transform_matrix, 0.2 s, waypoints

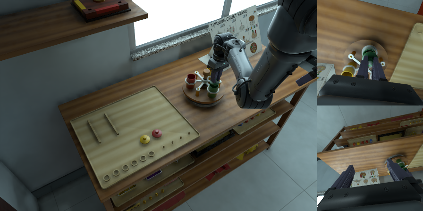R 287 -159 272, 40 14 -91, -34 94 0, 94. L 480 161 166, 0 0 -100, -33 95 0, 16. Base. Camera -324 625 923, 67 -15 -73, -22 -98 0
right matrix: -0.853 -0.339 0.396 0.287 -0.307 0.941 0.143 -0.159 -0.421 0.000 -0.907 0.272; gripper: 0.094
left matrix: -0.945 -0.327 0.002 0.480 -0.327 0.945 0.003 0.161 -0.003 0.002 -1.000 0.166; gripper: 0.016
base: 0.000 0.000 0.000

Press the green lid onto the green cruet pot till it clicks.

right matrix: -0.854 -0.339 0.396 0.287 -0.307 0.941 0.144 -0.158 -0.421 0.001 -0.907 0.272
left matrix: -0.946 -0.323 0.004 0.480 -0.323 0.946 0.003 0.159 -0.005 0.001 -1.000 0.166; gripper: 0.000
